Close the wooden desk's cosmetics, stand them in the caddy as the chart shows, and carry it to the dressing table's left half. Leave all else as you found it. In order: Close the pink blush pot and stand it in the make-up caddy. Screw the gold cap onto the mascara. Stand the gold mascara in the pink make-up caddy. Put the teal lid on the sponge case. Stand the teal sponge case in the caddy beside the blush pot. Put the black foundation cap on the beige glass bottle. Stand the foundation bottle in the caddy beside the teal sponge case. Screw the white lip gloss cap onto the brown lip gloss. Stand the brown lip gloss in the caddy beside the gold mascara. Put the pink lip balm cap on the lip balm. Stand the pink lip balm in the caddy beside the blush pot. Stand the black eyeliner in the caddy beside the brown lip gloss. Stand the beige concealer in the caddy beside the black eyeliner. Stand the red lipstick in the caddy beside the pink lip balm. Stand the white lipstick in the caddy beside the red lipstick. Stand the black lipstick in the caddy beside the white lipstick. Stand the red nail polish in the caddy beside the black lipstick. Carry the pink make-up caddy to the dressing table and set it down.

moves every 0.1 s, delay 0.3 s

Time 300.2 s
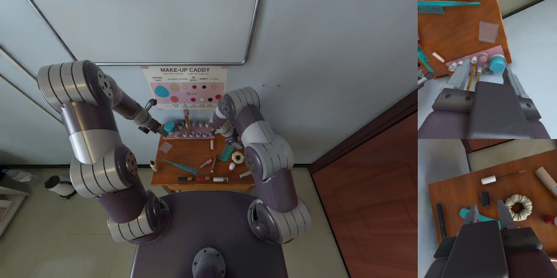C557 R544682365559580497496500400045e522577332 L437657365517595525416501555077e439546311 E500557

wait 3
R501499499 L502499499
hold
hold
R501499499
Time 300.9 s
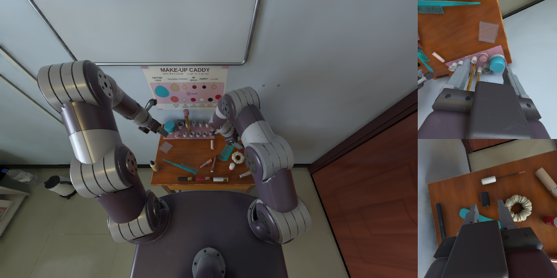C557 R544682365559580497496500400045e522577332 L437657365517595525416501555077e439546311 E500557

hold
hold
R504505502500501500500
R508511504500501501500
R509513502
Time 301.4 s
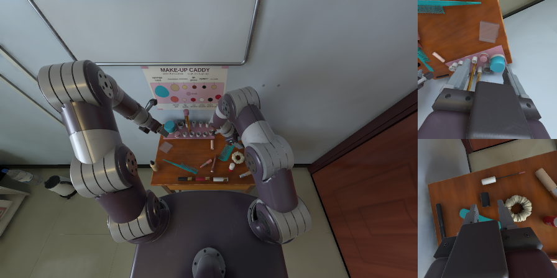C557 R544682364559580497496500400045e522577332 L437657365517595525416501555077e439546311 E500557

R509512499
R507509499501500500500
R505505499
R504503499
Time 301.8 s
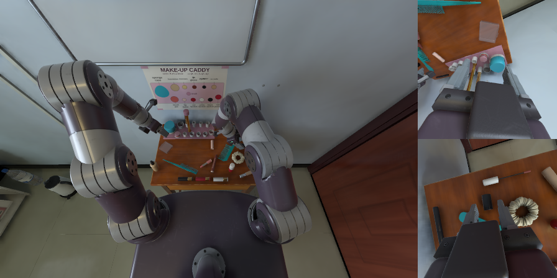C557 R547687365559581497495499400045e524581334 L437658365517595525416501555077e439546311 E500557

R503503499
R503503499
R503503499
R502502499500500500460
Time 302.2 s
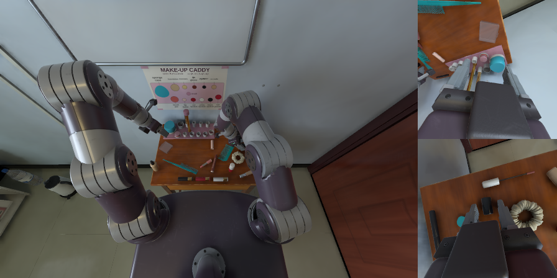C557 R549690366559581497495500400045e525583335 L437657365517595525416501555077e439546311 E500557

R502502499500500500460 L501499500
R502502499499501500474
hold
hold
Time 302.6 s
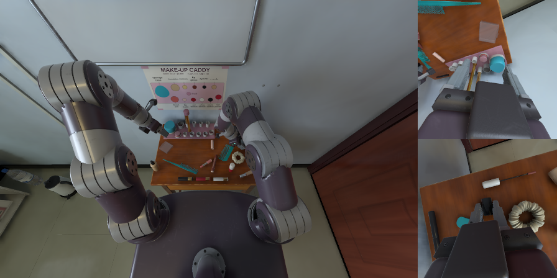C557 R550690366559581498495501400022e525583336 L438657365518595525416501555077e439546311 E500557

hold
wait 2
R501488499500500501500
R496476497500499503500
R480475493500499508500
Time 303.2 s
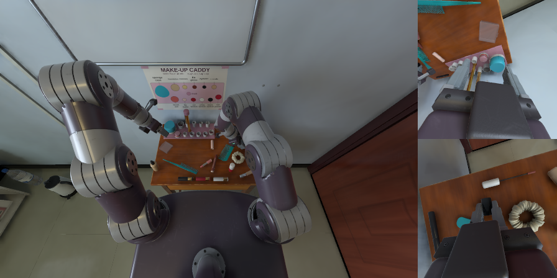C557 R550690366559581497494500400022e525583336 L438657365517595525416501555077e439546311 E500557

R463482487500500513500
R452487484499499518500
R447490484499499520500
R445490484499499521500
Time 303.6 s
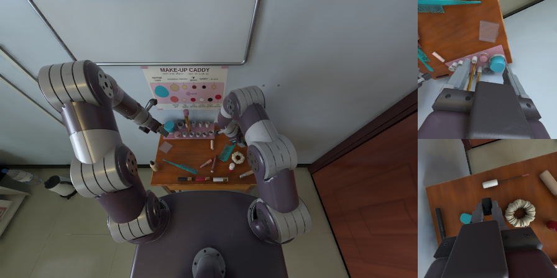C557 R543682364552585498496500400022e524572330 L437657365517595525416501555077e439546311 E500557

R444490483499499522500
R444489483499499522500
R445489483499499521500
R445488483499499521500
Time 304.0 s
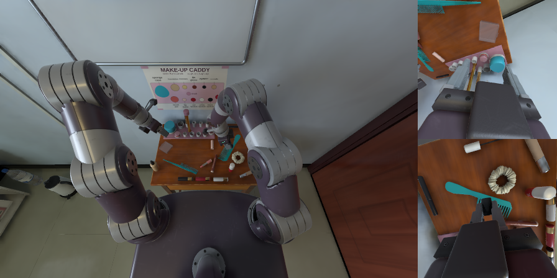C557 R521677357526597498498498400022e521563322 L437657365517595525416501555077e439546311 E500557

R444488484499499522500
R444488483499498522500
R444487483500498522500
R445486483499499522500
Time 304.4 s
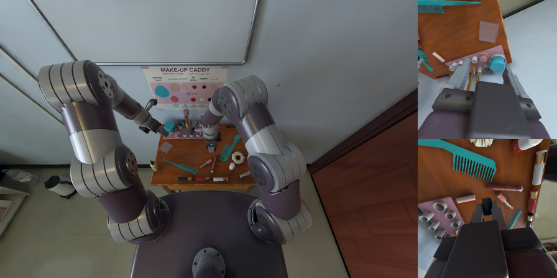C557 R500673350500600497501497400022e518559318 L437657365517595525416501555077e439546311 E500557

R445485484499499522500
R444484485499498522500
R444482487500498522500e491506494
R444480488500499522500e489506496
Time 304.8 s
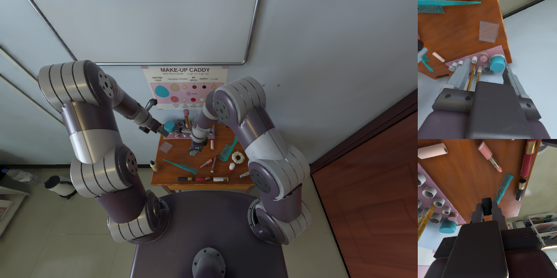C557 R473668342466594495504497400022e514557312 L437657365517595525416501555077e439546311 E500557

R444479489500499522500e488509495 Le500500501
R445479488500498522500
R449481489500498521500
R463491493499499515500
